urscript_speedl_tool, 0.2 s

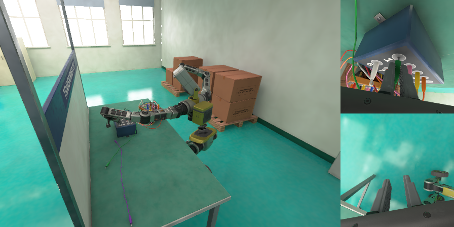R 153 597 1966, 9 98 18, 88 0 -47, 24. L -417 726 1240, 25 77 59, -92 0 39, 10. Base. Camera 858, 1 46 89, 100 -2 0

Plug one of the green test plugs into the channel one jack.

speedl(in_tool([0.000, 0.000, 0.000, 0.00, 0.00, 0.00]), a=5) # right
rq_move(198) # right
speedl(in_tool([0.029, -0.004, 0.020, 0.00, 0.04, 0.02]), a=5) # left
rq_move(254) # left
set_base([0.000, 0.000, 0.00])
